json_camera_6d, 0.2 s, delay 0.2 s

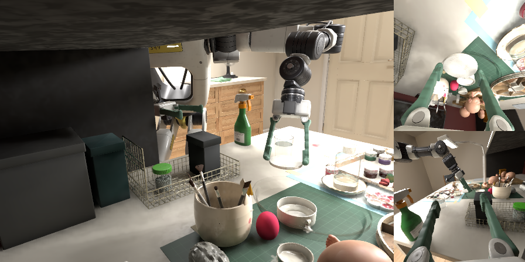R -26 -74 991, 77 14 -62, -63 24 -74, 106. L 248 74 727, -15 98 -11, 89 9 -44, 87. Camera 377, -5 -96 -27
{"right": {"position": [-0.026, -0.074, 0.991], "rotation": [-0.048, -0.962, -0.269, -0.635, 0.237, -0.736], "gripper": 0.106}, "left": {"position": [0.248, 0.074, 0.727], "rotation": [0.423, 0.162, 0.891, 0.894, 0.087, -0.440], "gripper": 0.087}}

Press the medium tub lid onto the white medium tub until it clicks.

{"right": {"position": [-0.026, -0.075, 0.991], "rotation": [-0.048, -0.962, -0.269, -0.634, 0.238, -0.736], "gripper": 0.106}, "left": {"position": [0.253, 0.095, 0.655], "rotation": [0.423, 0.167, 0.891, 0.895, 0.080, -0.440], "gripper": 0.081}}
